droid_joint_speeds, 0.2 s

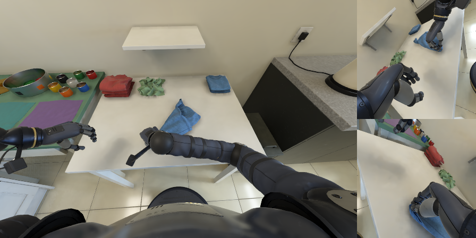R joints 38 8 -73 117 11 -90 48, 377 114 34, 5 3 -100, 82 57 6, 0, tips 17 41 125, 22 52 126, 5 48 126, -12 47 122, -28 49 110. L joints 107 108 -114 130 -79 49 150, 357 345 123, 6 -7 -100, -70 71 -9, 31, tips 15 -24 124, 21 -70 125, 4 -70 125, -13 -70 122, -28 -72 109. Torso joints 638. Base. Camera 124 -4 561, 60 -4 -80, -7 -100 0

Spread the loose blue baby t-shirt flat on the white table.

[-0.01, 0.00, -0.01, 0.00, -0.02, 0.00, 0.01, 1.00, -0.001, -0.006, 0.006, 0.000, 0.000, 0.000, 0.000, 0.000, 0.000, 0.000, 0.000, 0.000, 0.000, 0.000, 0.000, 0.00, 0.00, 0.00, 0.00, 0.00, 0.00, 0.00, 0.68, 0.000, 0.000, 0.000, 0.000, 0.000, 0.000, 0.000, 0.000, 0.000, 0.000, 0.000, 0.000, 0.000, 0.000, 0.000, 0.000, 0.000, 0.000, 0.00]
